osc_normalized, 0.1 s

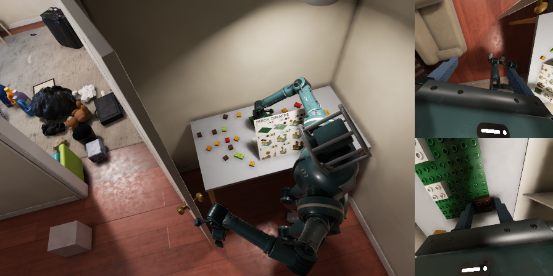R 376 -511 30, -1 0 -100, -53 85 0, 47. L 431 367 491, 0 0 -100, 0 -100 0, 110. Base. Camera 271 639 1625, 23 -52 -82, -97 -21 -14

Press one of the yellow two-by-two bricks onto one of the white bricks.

[-0.009, -0.010, 0.050, 0.000, 0.000, 0.000, 0.14, 0.000, 0.000, 0.000, 0.000, 0.000, 0.000, -1.00, 0.000, 0.000, 0.000]
